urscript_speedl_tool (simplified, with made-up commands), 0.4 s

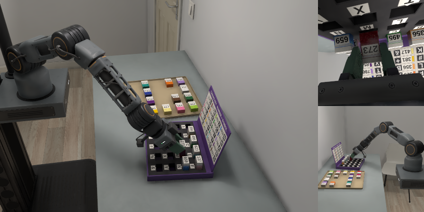R 79 724 758, 68 73 6, -8 0 100, 33. Base. Camera 804, 1 59 81, 100 -2 0

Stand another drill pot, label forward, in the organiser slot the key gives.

speedl(in_tool([-0.001, 0.000, 0.016, 0.00, 0.00, 0.00]), a=5)
rq_move(175)
set_base([0.000, 0.000, 0.000])
